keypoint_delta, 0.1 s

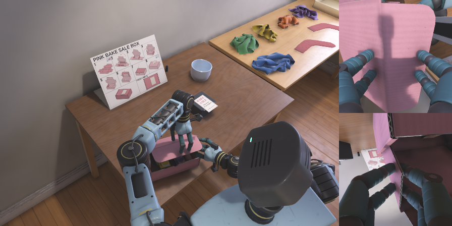R 186 962 710, -63 30 71, -77 -13 -63, 0, tips 18 -6 130, 19 8 131, -19 9 131, -19 -6 130. L 110 898 662, 7 98 -17, 37 -18 -91, 64, tips 18 40 131, 19 -40 131, -19 -40 131, -19 40 131. Base. Camera 1093, 5 73 68, 100 -7 0

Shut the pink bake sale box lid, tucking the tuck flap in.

R500501500499500499499499499t500503499i500492497m500493497r500504499 L499501500503499497500500506t500500500i500501501m500500501r500500500 B500500500
